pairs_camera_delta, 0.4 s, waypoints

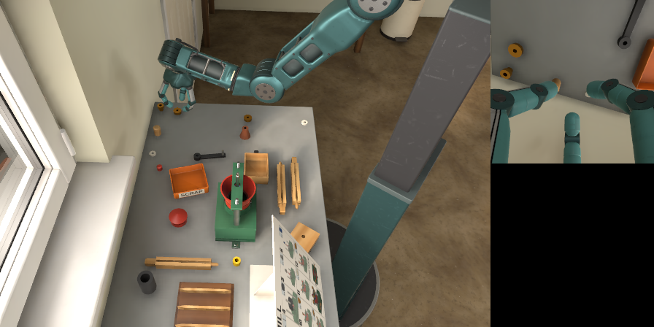R -209 -193 1274, -15 62 77, -21 74 -64, 38, tips 0 -27 152, 23 14 153, -23 14 152. Base. Camera 1042, 3 -63 -78

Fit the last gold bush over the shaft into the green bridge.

position x=-43 y=-87 z=+12 rotation rx=+3.8 ry=-16.3 rz=-19.6 grip=+1 thumb thumb_x=+0 thumb_y=+0 thumb_z=+0 index index_x=+0 index_y=+0 index_z=+0 middle middle_x=-1 middle_y=+0 middle_z=+0 | base forward=+0 left=+0 turn_left=+0.0
